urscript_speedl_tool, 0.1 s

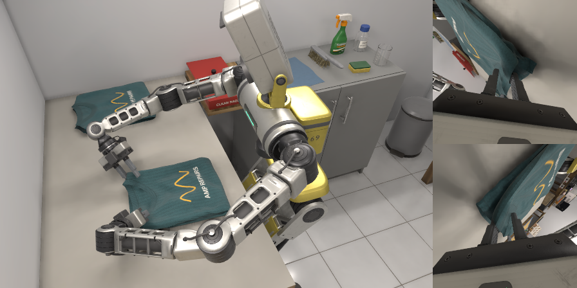R -304 913 815, 60 64 -48, 79 -56 25, 28. L -247 912 644, 20 62 76, -79 56 -25, 27. Base. Camera 1748, -1 68 73, 100 1 0

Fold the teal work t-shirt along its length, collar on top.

speedl(in_tool([-0.004, -0.018, -0.006, 0.06, -0.03, -0.10]), a=5) # right
rq_move(191) # right
speedl(in_tool([-0.003, 0.007, -0.008, -0.15, 0.02, 0.12]), a=5) # left
rq_move(192) # left
set_base([0.000, 0.000, 0.00])
